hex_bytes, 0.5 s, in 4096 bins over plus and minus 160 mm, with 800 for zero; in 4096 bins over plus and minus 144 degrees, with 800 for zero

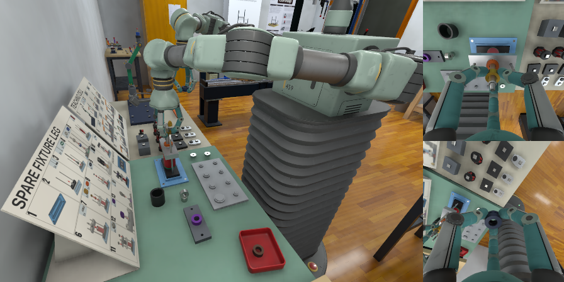R -101 250 842, 0 100 0, 93 0 37, 24, tips 0 -20 146, 16 10 145, -18 10 146. L -140 331 613, 0 100 0, -79 0 61, 21, tips 0 17 146, 17 -9 146, -16 -9 146. Base. Camera 505, 2 51 86, 100 -4 0

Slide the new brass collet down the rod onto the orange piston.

800800800800800800F008008008008008008008008148007FE7FD89E800800800F4B800800800800800800800800800800800800
